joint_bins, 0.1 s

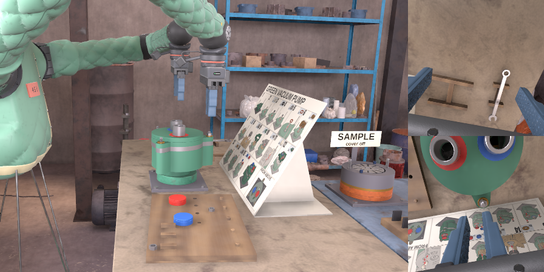R joints -49 135 54 119 113 -73 56, 662 -197 203, 0 0 -100, -8 100 0, 18. L joints 99 46 -84 126 -79 96 -96, 592 121 207, 0 0 -100, -6 100 0, 110. Torso joints 548. Camera 508 -1324 389, 12 97 -22, 99 -11 3

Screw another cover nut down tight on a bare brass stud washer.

129 120 128 131 126 124 100 51 128 128 128 128 128 128 128 255 128
